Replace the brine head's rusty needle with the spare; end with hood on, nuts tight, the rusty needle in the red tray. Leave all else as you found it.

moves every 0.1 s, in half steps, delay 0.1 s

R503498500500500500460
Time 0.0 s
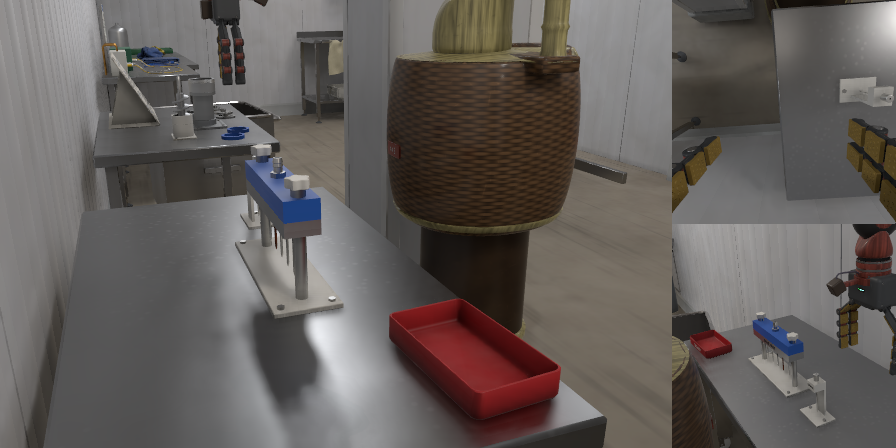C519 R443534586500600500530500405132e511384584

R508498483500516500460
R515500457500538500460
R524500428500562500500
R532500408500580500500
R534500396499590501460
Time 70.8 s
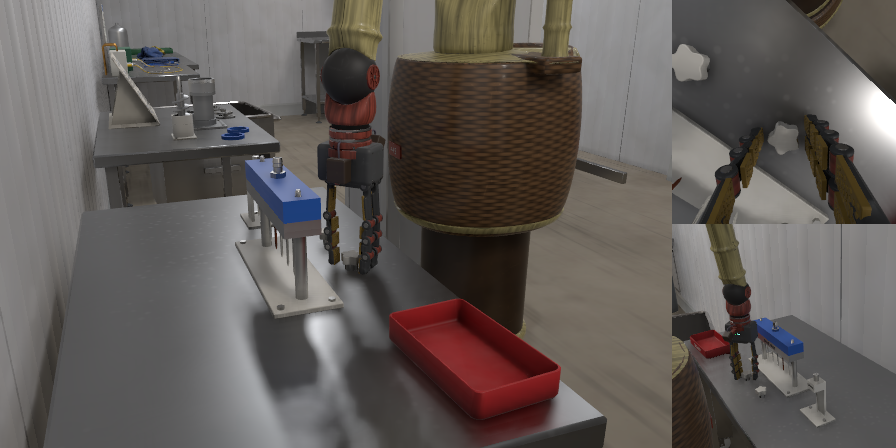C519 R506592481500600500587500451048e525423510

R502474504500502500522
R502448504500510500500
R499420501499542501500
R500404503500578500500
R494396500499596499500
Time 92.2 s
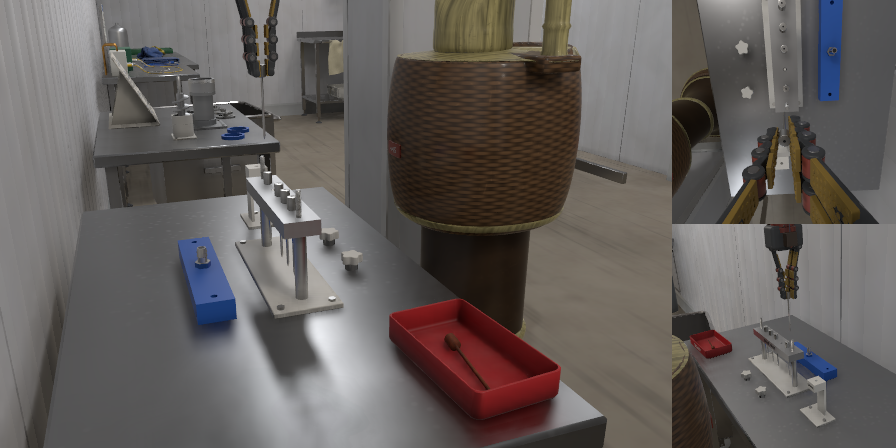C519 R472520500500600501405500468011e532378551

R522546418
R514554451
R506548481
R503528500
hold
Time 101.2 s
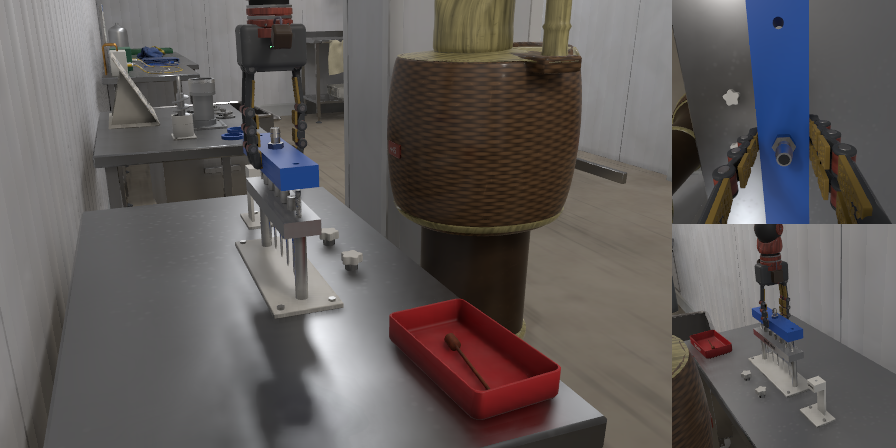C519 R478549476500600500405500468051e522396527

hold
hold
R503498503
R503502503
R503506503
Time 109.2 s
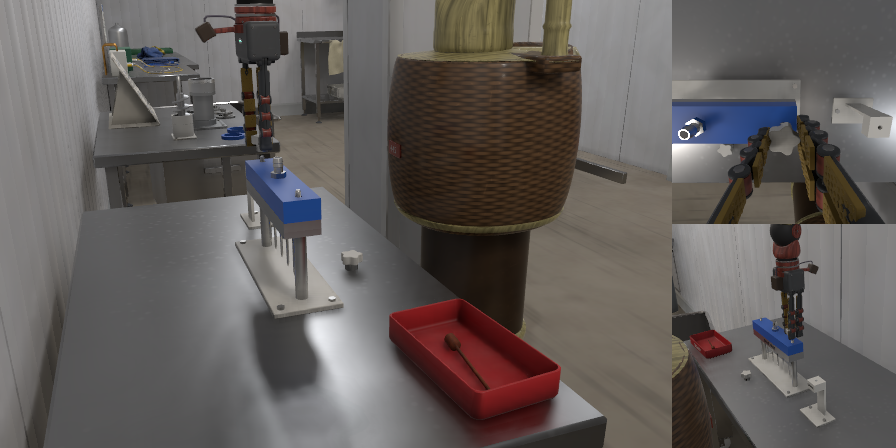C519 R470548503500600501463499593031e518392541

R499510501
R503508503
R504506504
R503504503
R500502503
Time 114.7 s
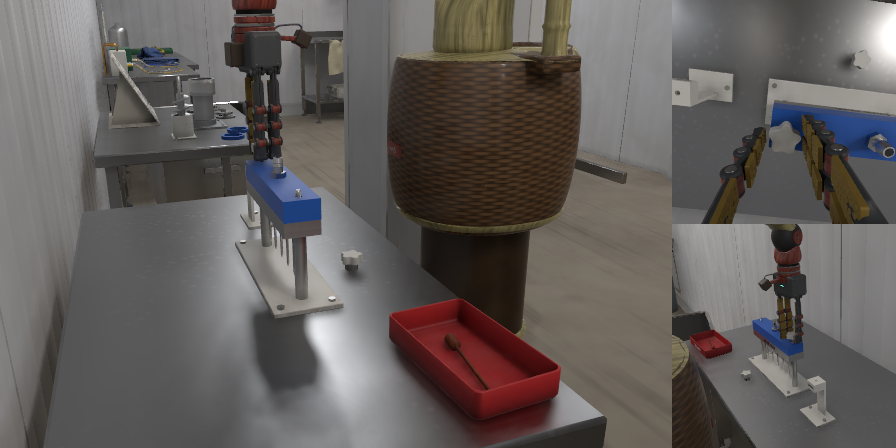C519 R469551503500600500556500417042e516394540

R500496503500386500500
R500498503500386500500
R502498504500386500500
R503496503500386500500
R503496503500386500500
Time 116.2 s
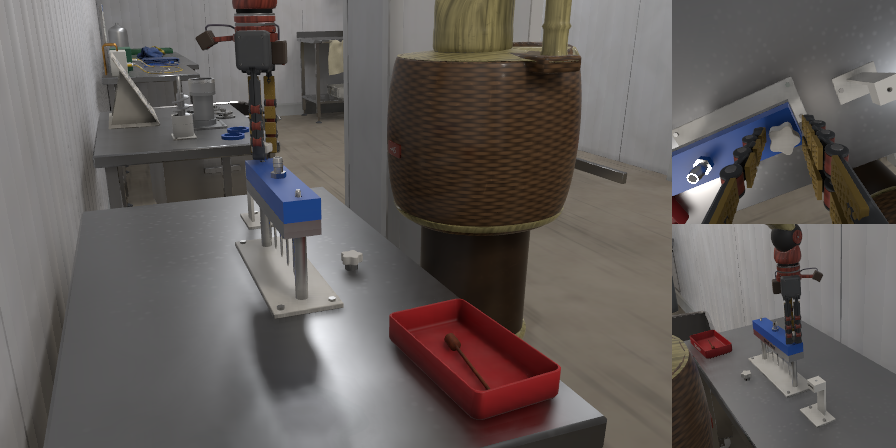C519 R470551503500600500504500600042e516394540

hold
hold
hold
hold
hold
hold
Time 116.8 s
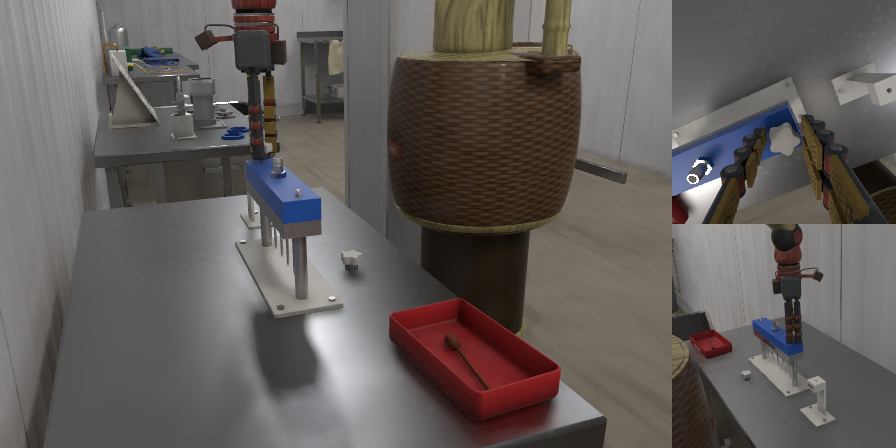C519 R469551503500600500504500600039e516394540

hold
hold
R501498501500508500500
R501498501500548500500
R501498501500590500500
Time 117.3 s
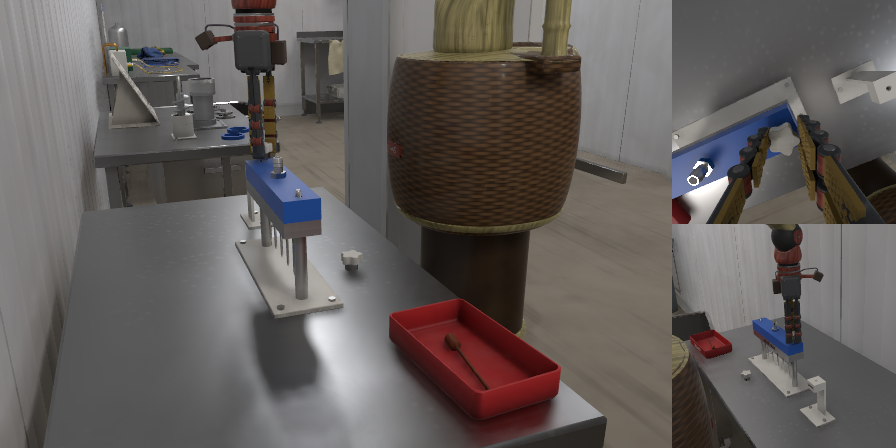C519 R469551503500600500510500599032e516394540

R501498501500610500500
R501498501500612500500
R501498501500614500500
R500498500499614501500
R500498500499614501500
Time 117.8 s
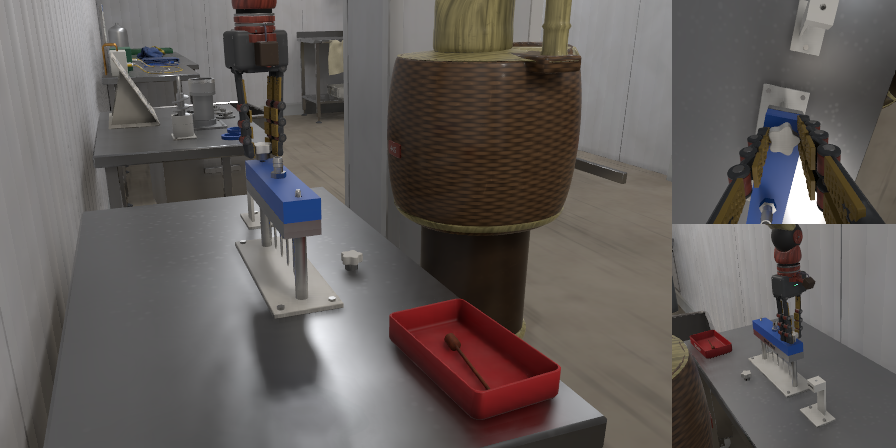C519 R470551504500600500584500554032e516395540

R499498501499614501500
R499498501499614499500
R499498501499614501500
R499498501499614501500
R499498501499614501500
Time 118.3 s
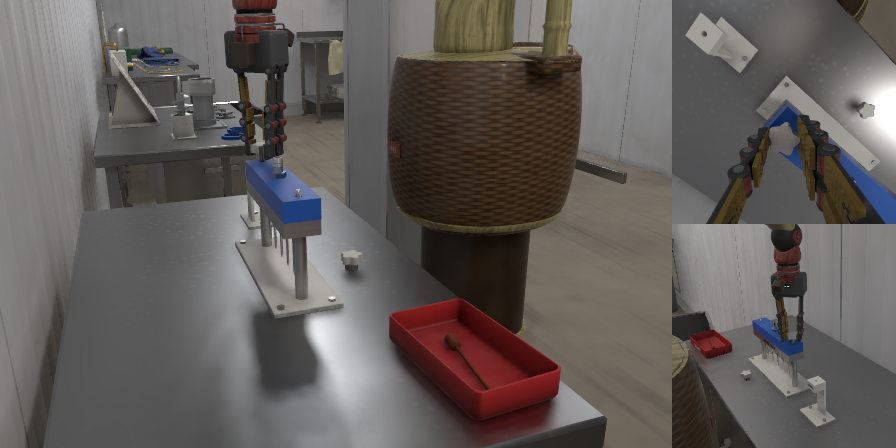C519 R470551503500600500584500445031e516395540

R499498501499614501500
R499498501499614501500
R499498501499614501500
R499498504499614501500
R499498504499614501500
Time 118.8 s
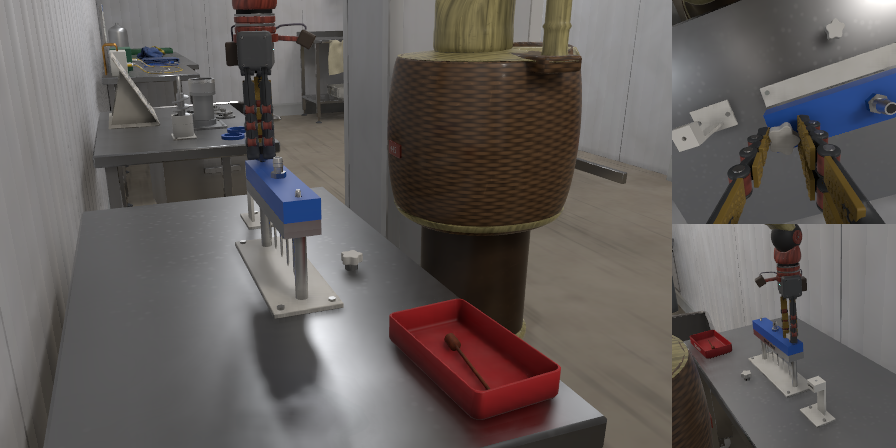C519 R470551503500600500495500400031e516395540

R499498504500614500500
R499498504500614500500
R499498504500614503500
R500498503500614503500
R500498503500614500500
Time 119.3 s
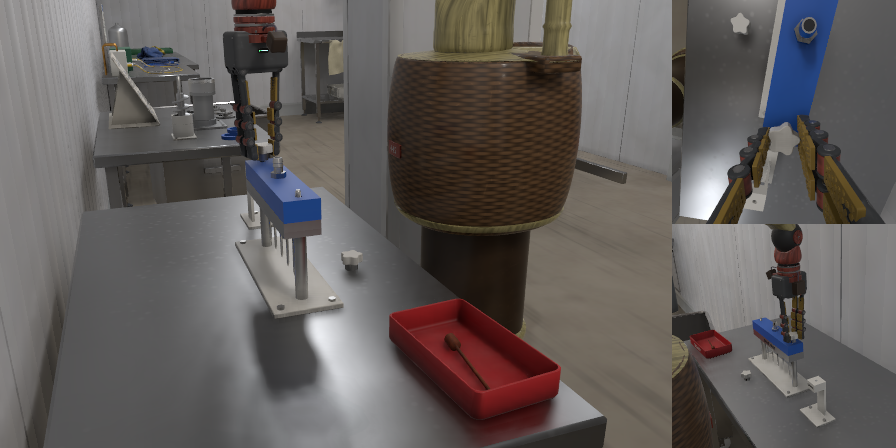C519 R470551503500600500411500455031e516395540

R502498504500614500500
R502498504501608501510
R502498504500568500500
R502496504500526500500
hold
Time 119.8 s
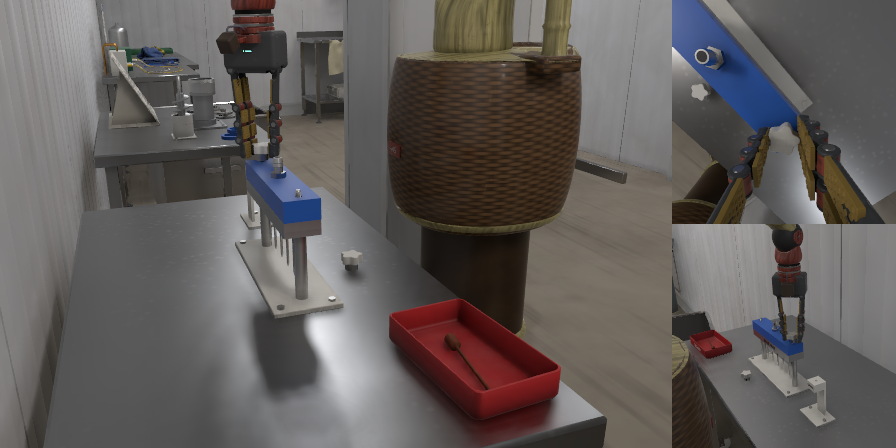C519 R469552503501600500406501535031e516395540

hold
hold
hold
hold
R501498501499452501500
R501498501499406501500
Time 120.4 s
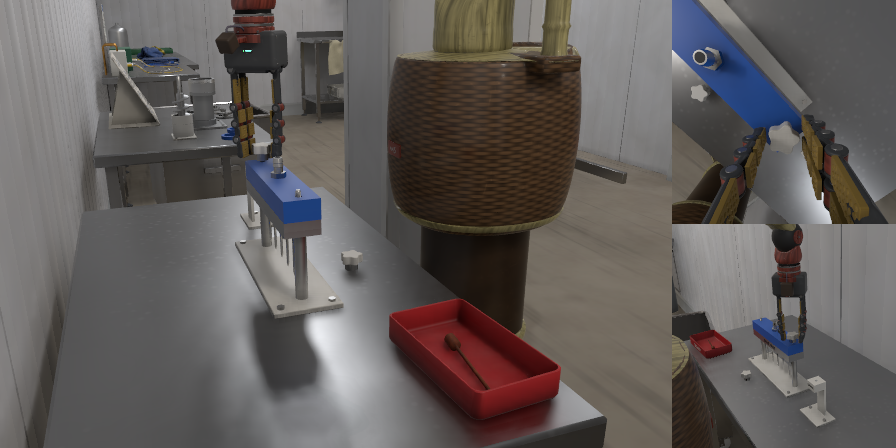C519 R469551503501600500407500535041e516395540

R500496503500388500500
R500496503500388500500
R500496503500386500500
R503496503500386500500
R503496503500386500500
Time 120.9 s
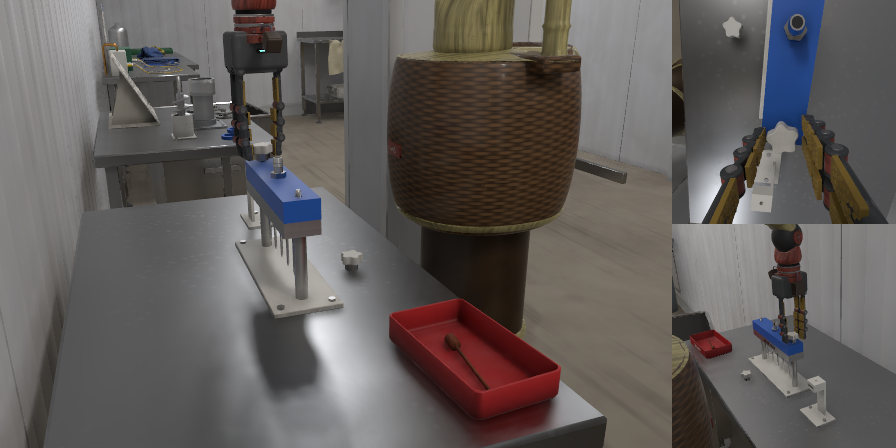C519 R469552503500600500417500444041e516395540

R503498503500386500500
R500498503500386500500
R500496503500388500500
R502496504500388500500
R503496503500386500500
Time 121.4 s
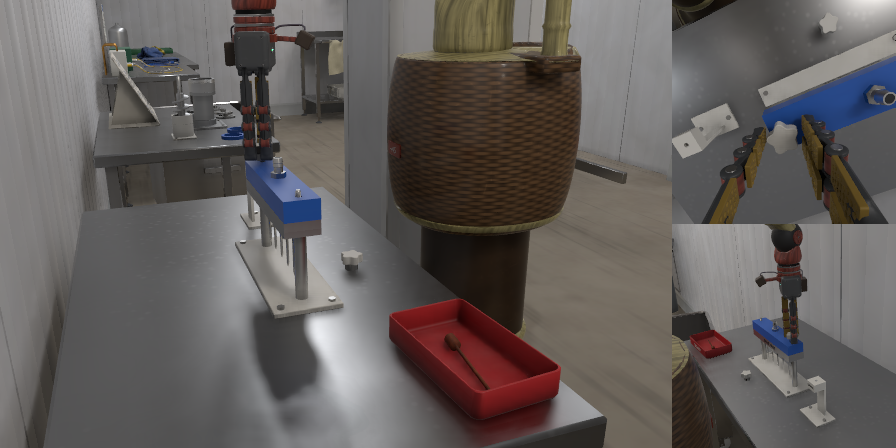C519 R469551503500600500507500400041e517395540

R503496503500386500500
R501496501500386500500
R501498501500386500500
R501498501500386500500
R502496504500386500500
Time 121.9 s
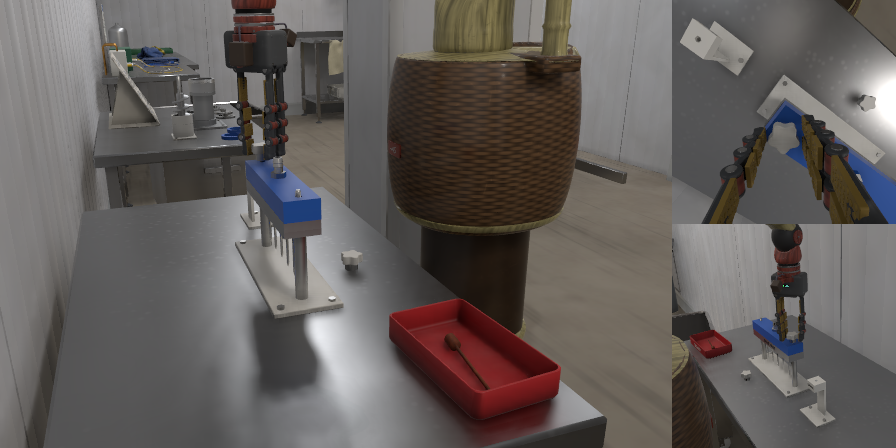C519 R469551503500600500585500448041e517395540

R502496504500388500500
R503496503500388500500
R501496501499386501500
R501496501499386501500
R502498504500386500500
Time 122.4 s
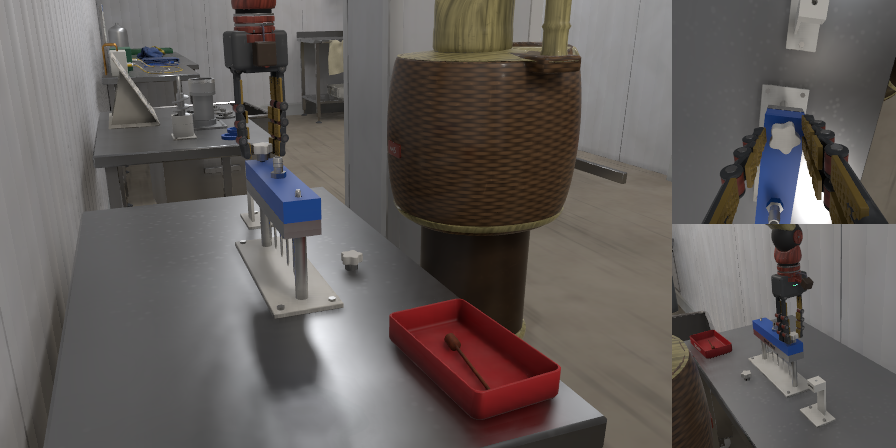C519 R470551503500600500588500547041e517395540

R502498504500386500500
R501496501500394500500
R501496501500434500500
R501496501500476500500
hold
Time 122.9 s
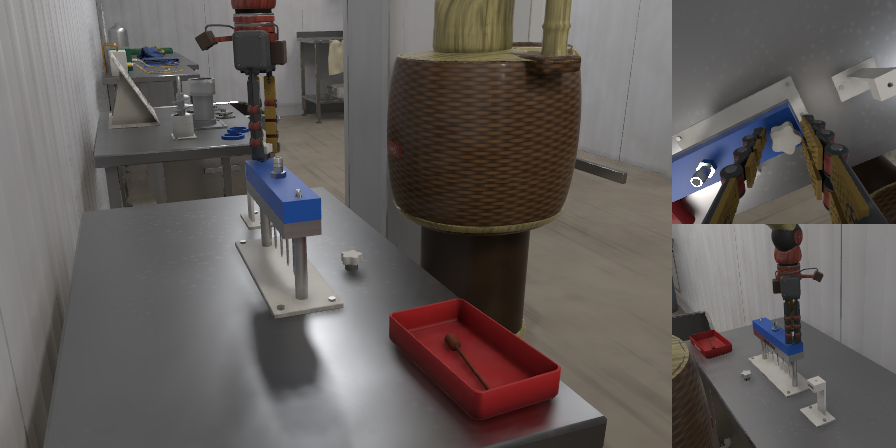C519 R469551503500600500509500600041e517395540

R502496504500500500486
hold
hold
hold
hold
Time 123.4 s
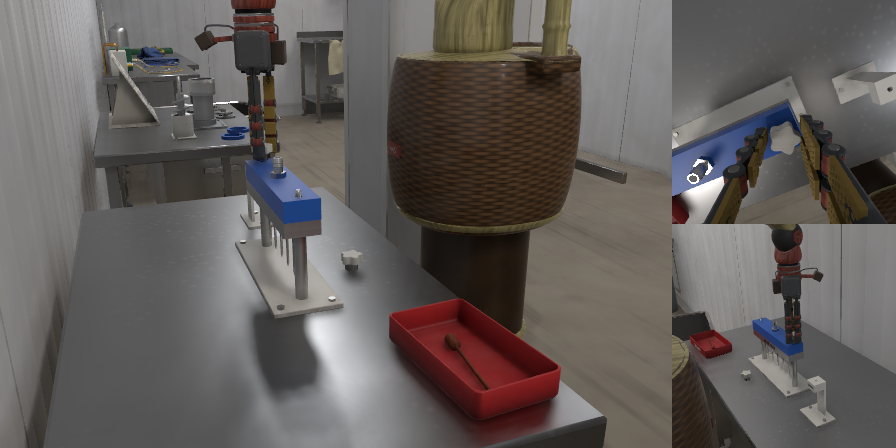C519 R470551503500600500504500600034e517395540

hold
R500496500499508501500
R500496500499546501500
R500496500499588501500
R500496500499610501500
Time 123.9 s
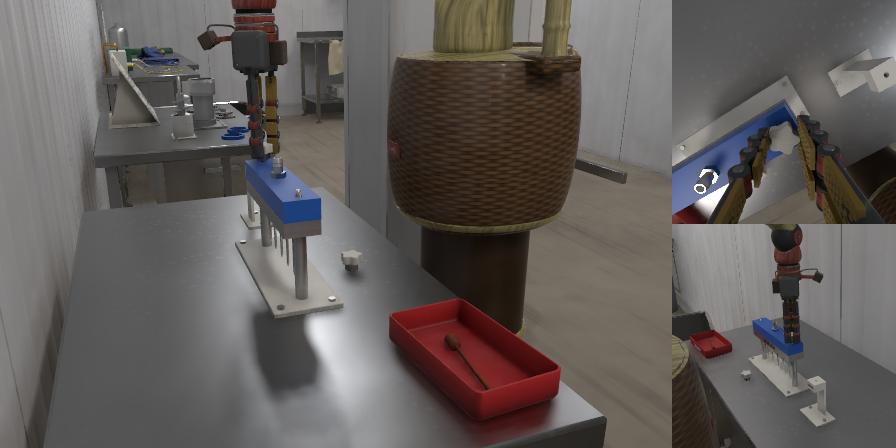C519 R470551503500600500526500596031e517395540

R500496500500616500500
R500496500499616501500
R500496500499616501500
R500496500499614501500
R500496500499614501500
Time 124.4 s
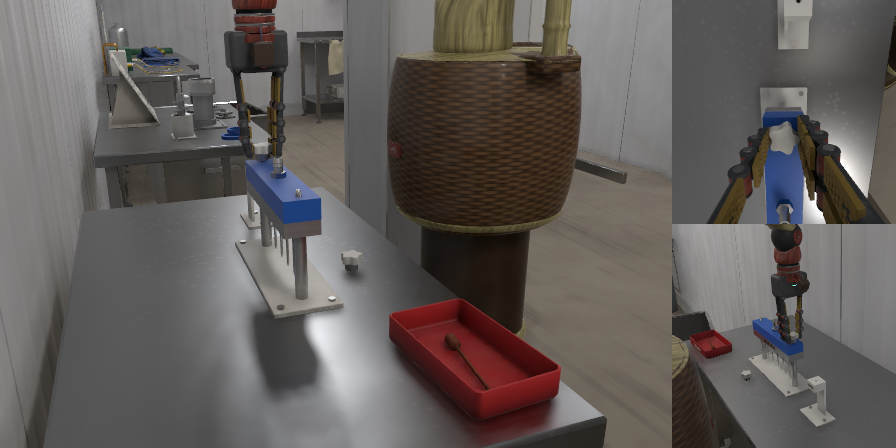C519 R470551503500600500597500526031e517395540

R500498500499616501500
R500498500499616501500
R500498500499616501500
R500498500499616501500
R500498500499614501500
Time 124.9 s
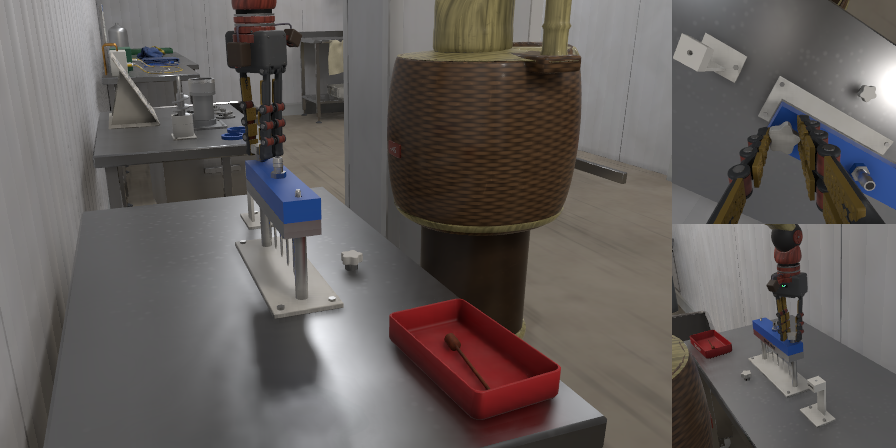C519 R470551503500600500571500429031e517395540

R500498500499614501500
R500498500499616501500
R501498501499616501500
R501498501500616500500
R501498501500616500500
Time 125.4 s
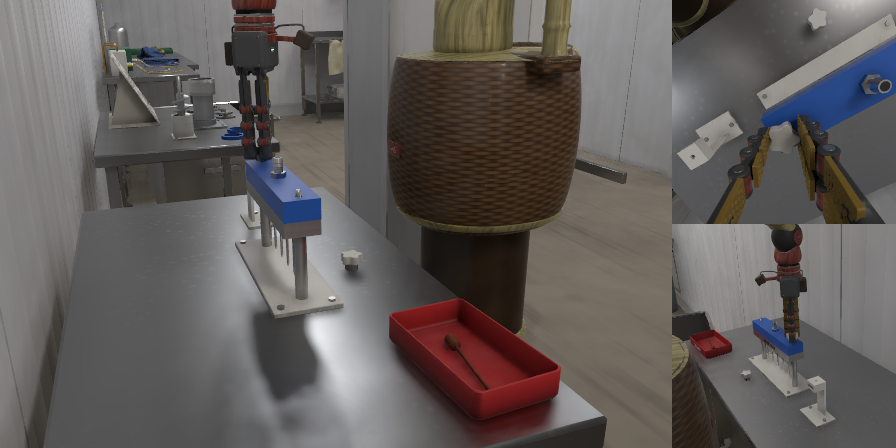C519 R470551503500600500474500403031e517395540

R501498501501614501500
R501498501500614500500
R501498501500616500500
R501498501500616500500
R501498501500614500500
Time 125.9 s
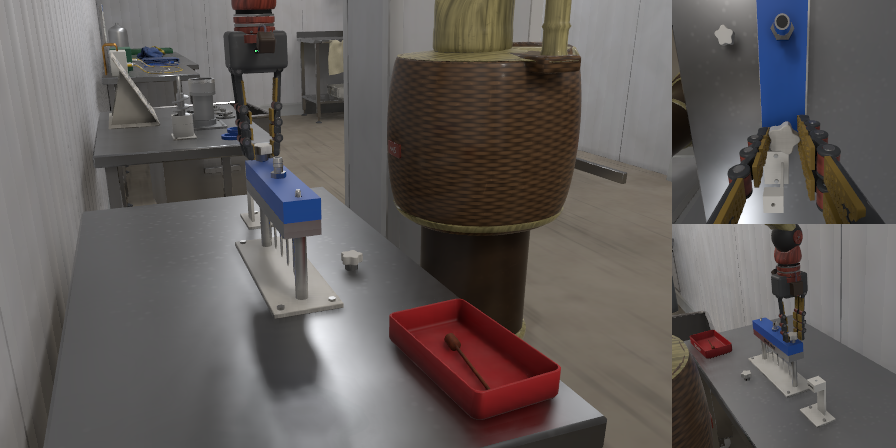C519 R469552503500600500403500474031e517395540

R501498501500608500511
R501498501500570500500
hold
hold
R501496501
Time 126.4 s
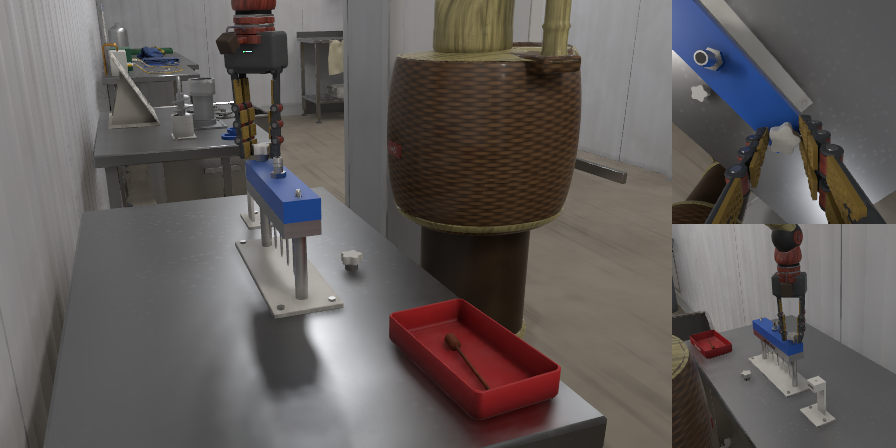C519 R470552503500600500406500535039e517395540

hold
R502496504499492501500
R502496504499454501500
R500496503500412500500
R501496501500392500500
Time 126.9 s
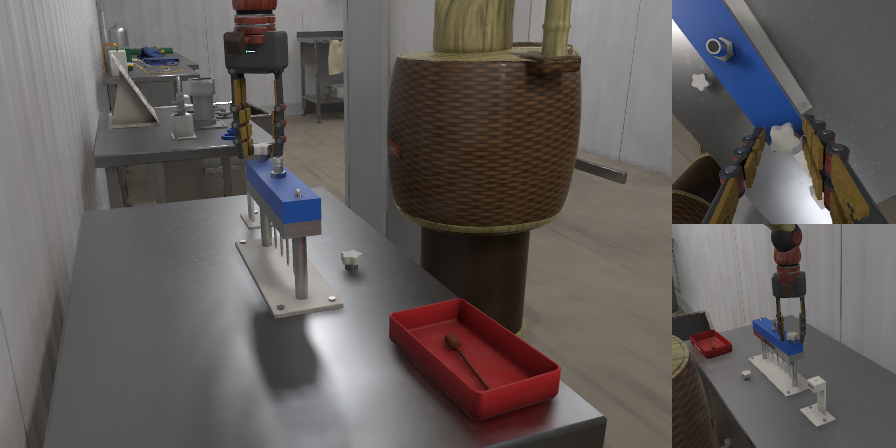C519 R470552503500600500402500522042e517395540

R501496501500388500500
R502496504500386500500
R502496504500386500500
R502496504500386500500
R501496501500386500500
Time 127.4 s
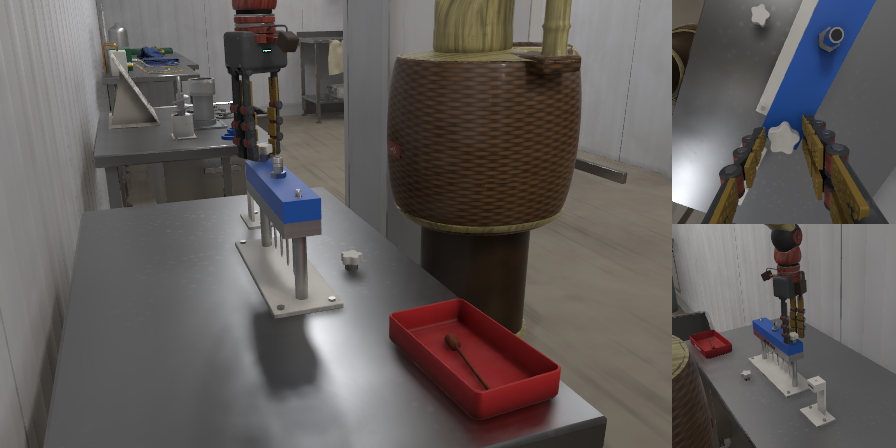C519 R470552503500600500439500421042e517395540

R501498501500386500500
R501498501500386500500
R500496503500386500500
R500496503500388500500
R502496504500388500500
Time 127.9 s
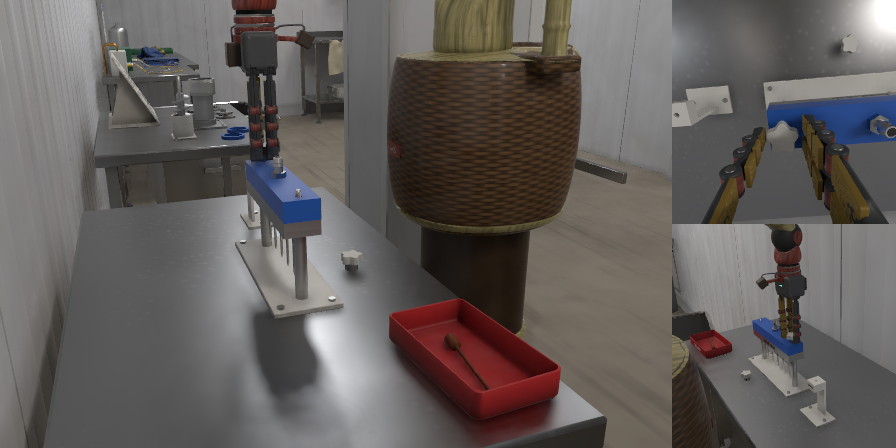C519 R469552503500600500538500408042e517395540

R503498503500386500500
R501496501500386500500
R500496503500386500500
R500496503500386500500
R502498504500386500500
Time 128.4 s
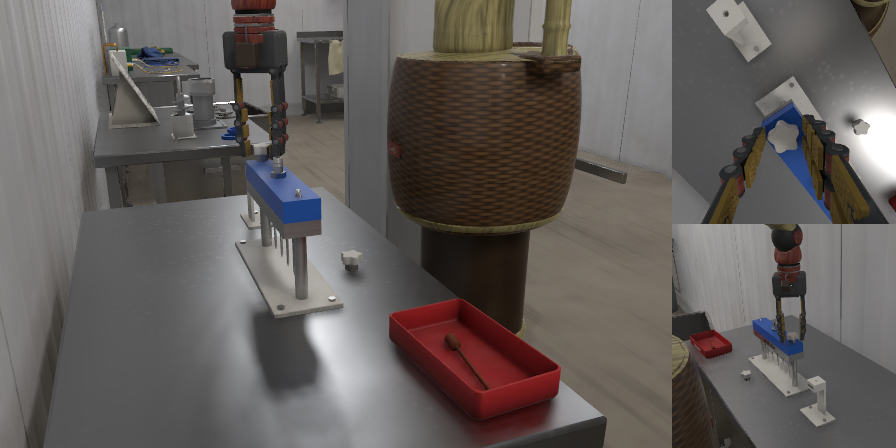C519 R469552503500600500599500487042e517395540

R503498503499388501500
R501496501499388501500
R501496501500386500500
R501496501500386500486
R502498504500386500500
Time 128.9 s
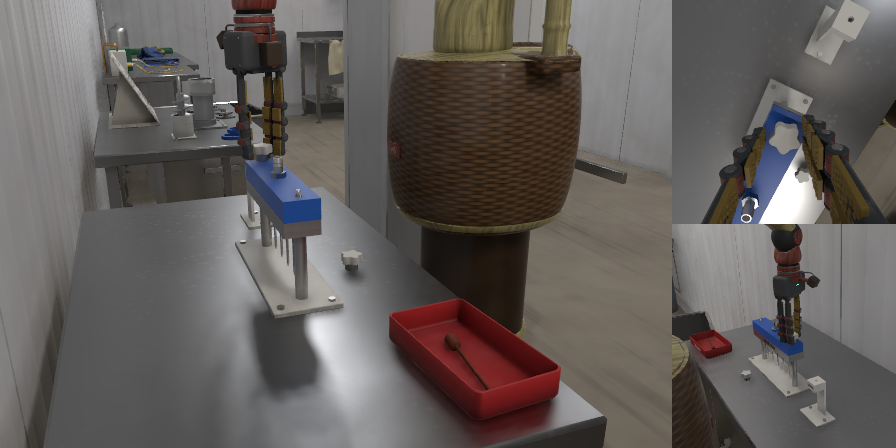C519 R470552503500600500561500579042e517395540

R502496504500394500500
R502496504500434500500
R501496501500476500500
hold
hold
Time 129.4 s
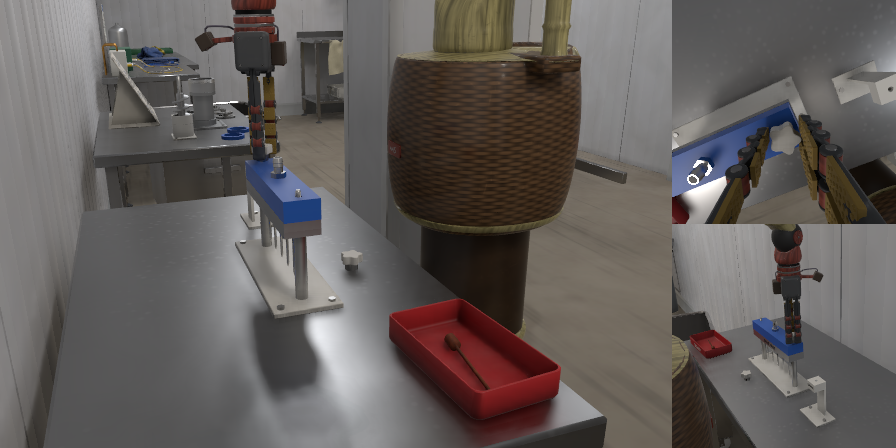C519 R470552503500600500505500600034e517395540

hold
hold
R500496500499546501500
R500496500499594501500
R500496500499614501500
R500496500499614501500
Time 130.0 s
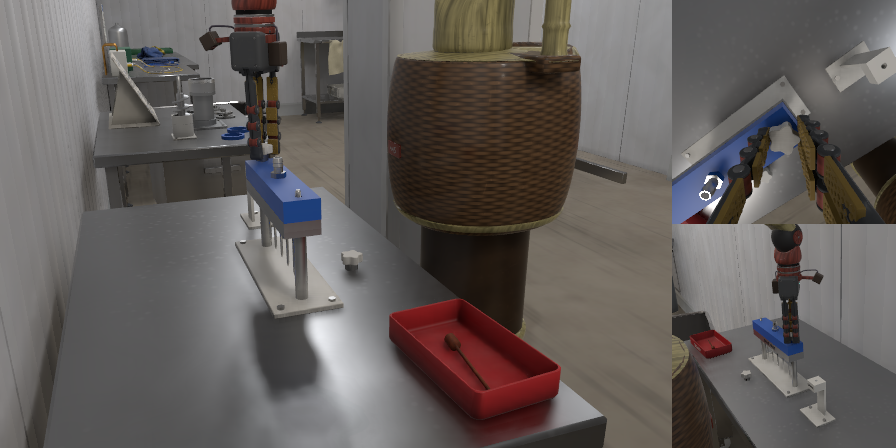C519 R470552503500600500536499593031e517395540

R500496500499616501500
R500496500499616501500
R500496500499616501500
R500496500499616501500
R500496500499616501500
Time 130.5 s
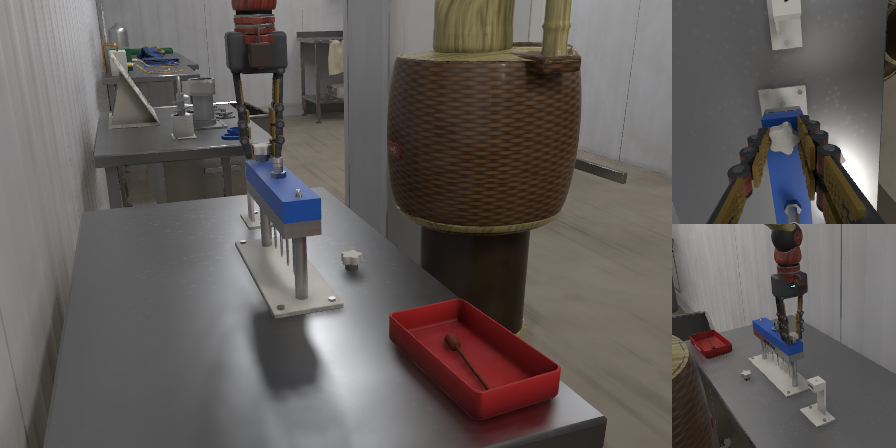C519 R470552503500600501599499516031e517396540

R500496500499616501500
R500496500499616501500
R500496500499616501500
R500496500499616501500
R500496500500616503500
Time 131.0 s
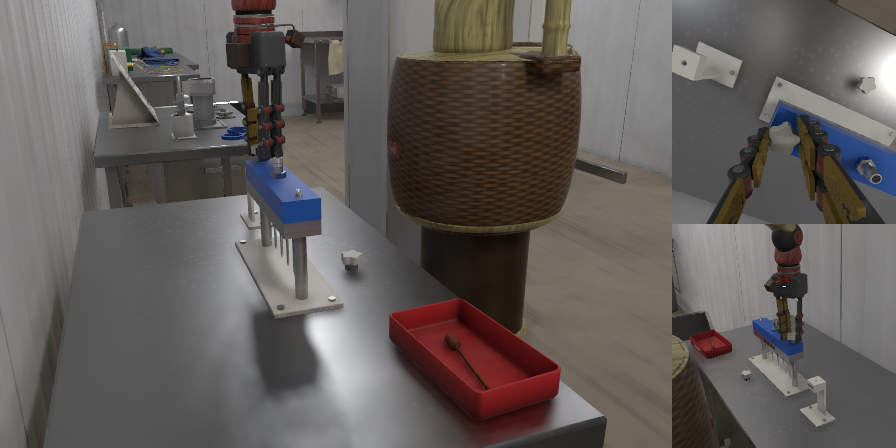C519 R470552503501600500563500422031e517396540

R500496500500616503500
R500496500500616500500
R500496500500616500500
R501496501499616501500
R501496501499616501500
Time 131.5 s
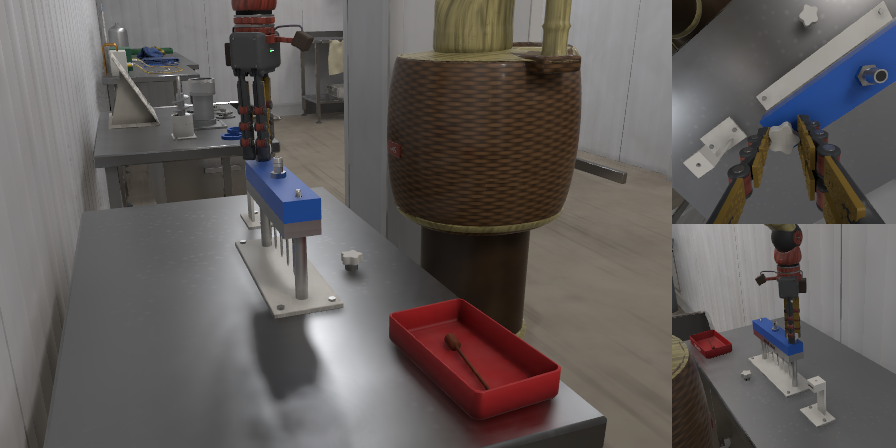C519 R470552503500600500464500407031e517396540

R501496501499616501500
R501496501499616501500
R501496501499616501500
R501496501499616501500
R501496501499608501511
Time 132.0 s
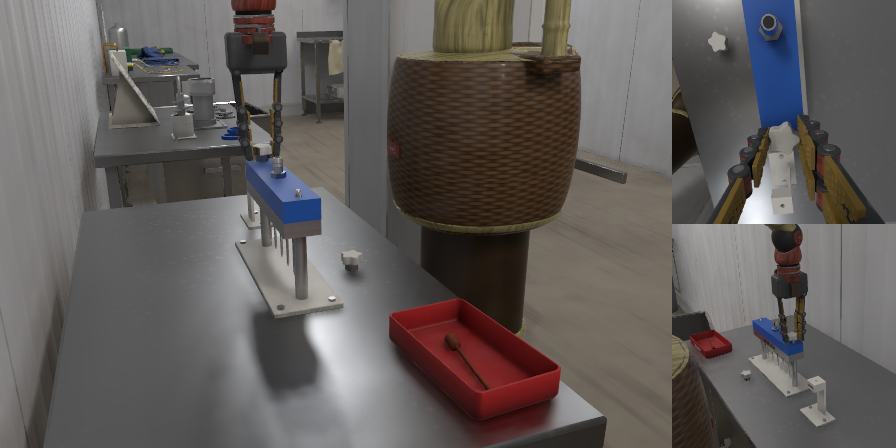C519 R470552503500600500403500474031e517396540

R501496501499570501500
Re488502489
hold
hold
hold
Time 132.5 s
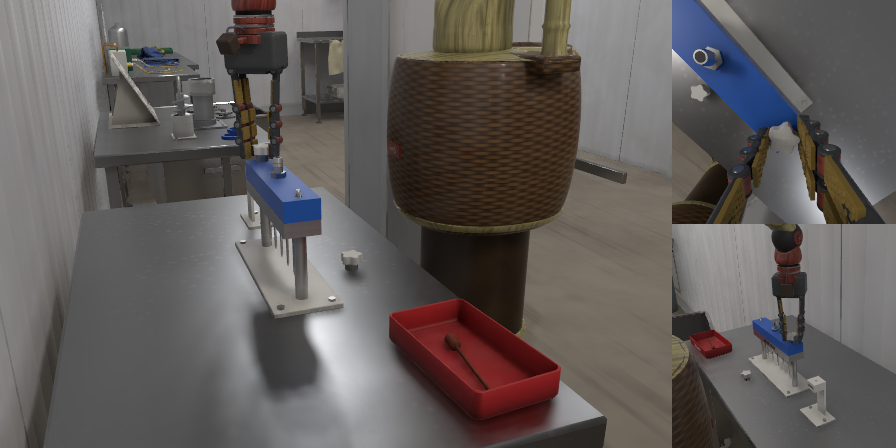C519 R469552503500600500406500535034e517395540

hold
R502498504
R502498504500494500500
R501498501500454500500
R501496501500412500500
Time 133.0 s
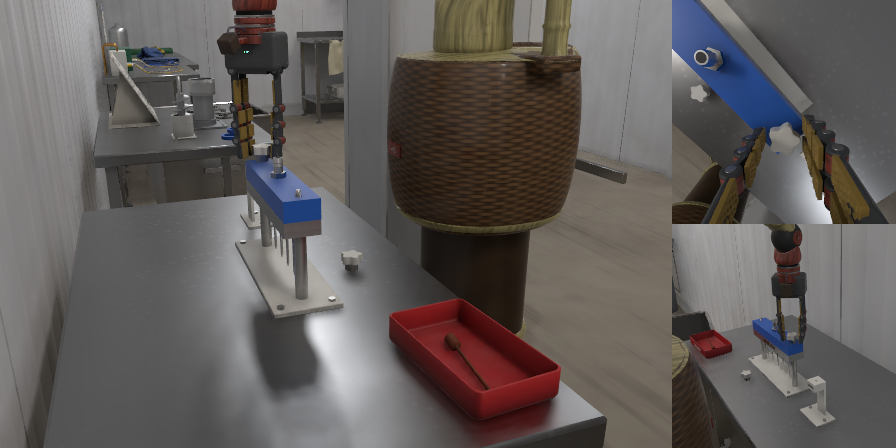C519 R470552503500600500406500534042e517395540

R501496501500390500500
R502496504500386500500
R502496504500386500500
R502496504500388500500
R500496503500388500500
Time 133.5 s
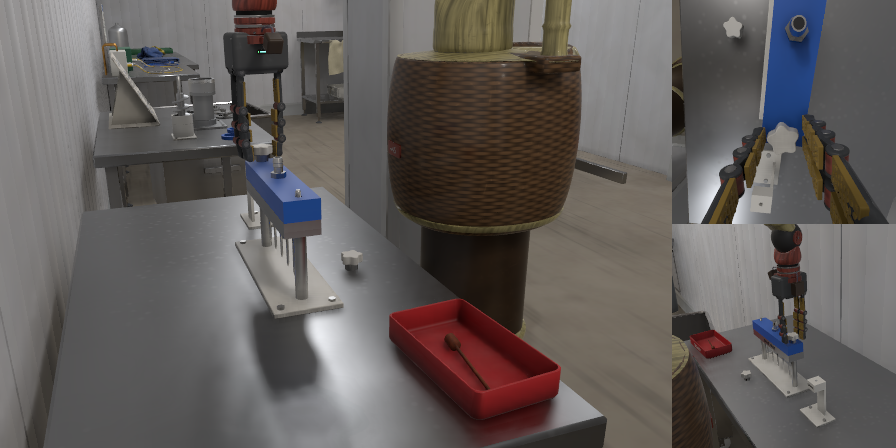C519 R470552503500600500412500452042e517395540

R501498501500386500500
R501498501500386500500
R503496503500386500500
R502496504500386500500
R500496503500386500500
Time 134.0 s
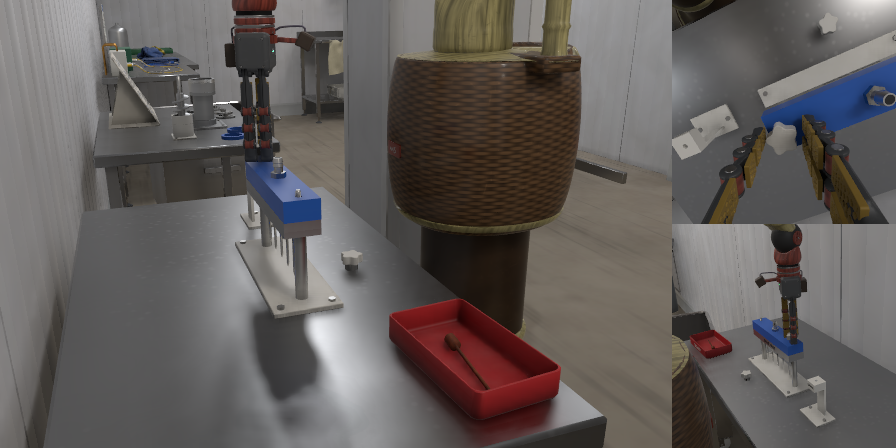C519 R470552503500600500508500400042e517395540

R500496503500388500500
R501496501500388500500
R503498503500386500500
R501498501500386500500
R500496503500386500500
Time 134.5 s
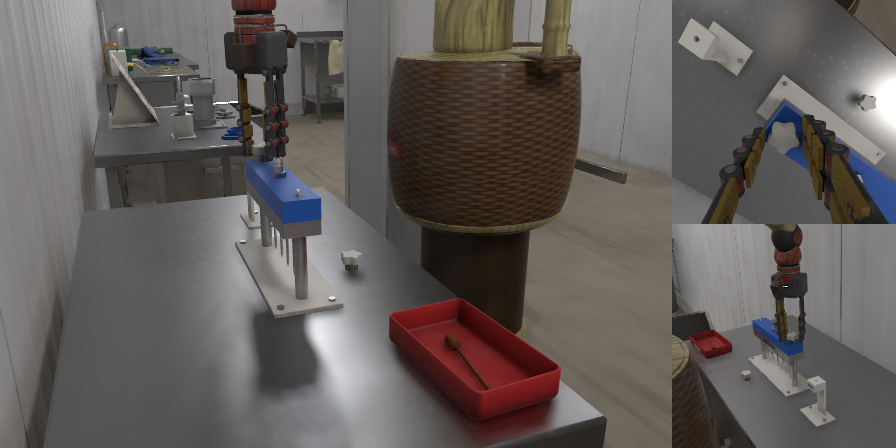C519 R470552503500600500590500457042e517395540

R500496503500386500500
R502496504499386501500
R503496503499388501500
R503496503500388500500
R501496501500386500480
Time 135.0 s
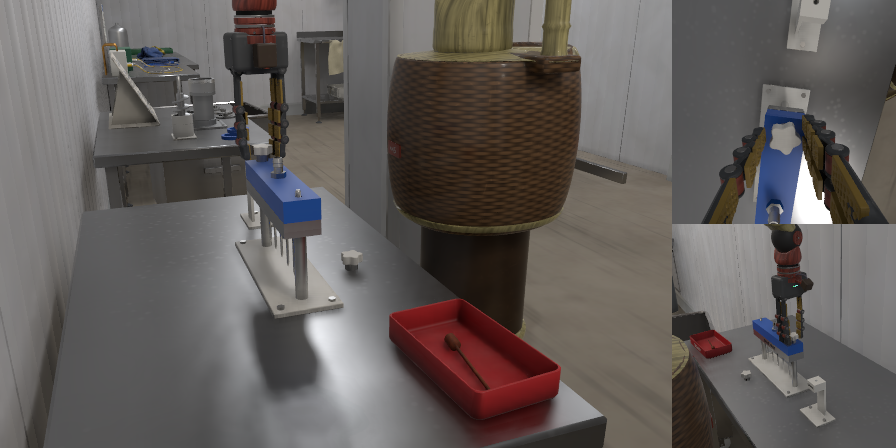C519 R470552503500600500583500556042e517395540

R500498503500386500500
R500498503500394500500
R502496504500432500500
R501496501
hold
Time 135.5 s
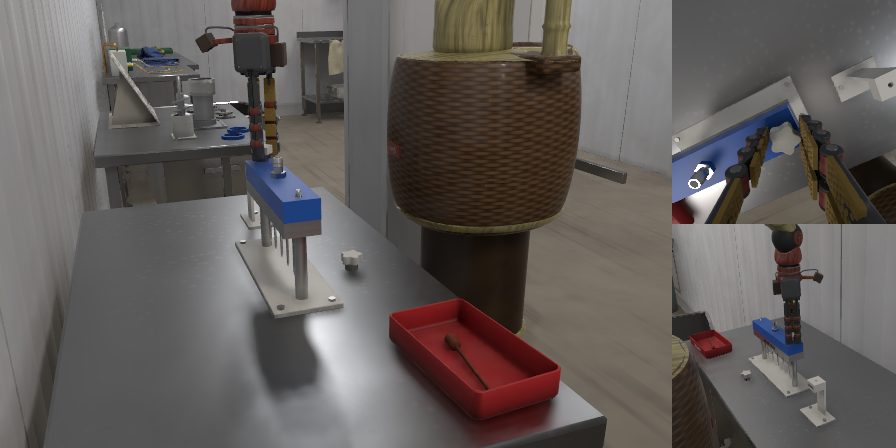C519 R470552503500600500506500600033e517396540

hold
hold
hold
R503496500499544501500
R503496500499588501500
